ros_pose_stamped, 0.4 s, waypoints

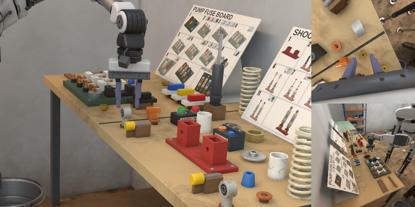R 434 -358 813, 0 0 -100, -58 81 0, 39. Base. Camera -728 -1085 1208, 84 46 -28, 50 -87 6
pose: {position: {x: 0.4336, y: -0.3580, z: 0.8129}, orientation: {x: -0.306, y: 0.952, z: 0.002, w: 0.001}}
gripper: {position: 0.0392}
base: {forward: 0.0000, left: 0.0000, turn_left: 0.000}

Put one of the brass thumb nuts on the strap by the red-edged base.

pose: {position: {x: 0.4311, y: -0.3592, z: 0.7928}, orientation: {x: -0.304, y: 0.953, z: 0.000, w: -0.004}}
